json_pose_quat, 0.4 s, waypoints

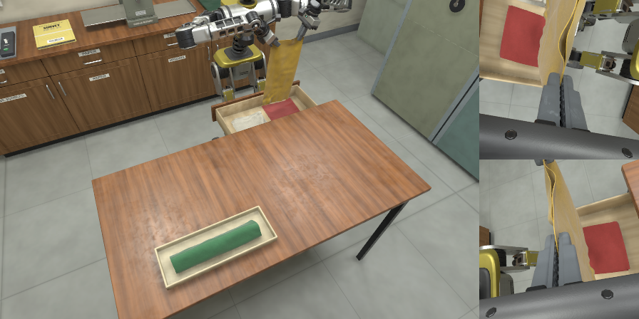R 310 30 1108, -11 71 -70, 99 1 -14, 2. L 309 154 1111, -13 -29 -95, -99 -1 14, 2. Base. Camera 1465 -711 1845, -59 28 -76, 42 91 1
{"right": {"position": [0.310, 0.030, 1.108], "rotation": [0.318, -0.668, -0.636, -0.221], "gripper": 0.002}, "left": {"position": [0.309, 0.154, 1.111], "rotation": [0.154, 0.708, -0.687, 0.055], "gripper": 0.002}, "base": [0.000, 0.000, 0.000]}

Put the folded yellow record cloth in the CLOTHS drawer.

{"right": {"position": [0.268, 0.040, 1.063], "rotation": [0.325, -0.664, -0.630, -0.237], "gripper": 0.001}, "left": {"position": [0.267, 0.165, 1.076], "rotation": [0.140, 0.708, -0.691, 0.045], "gripper": 0.000}}
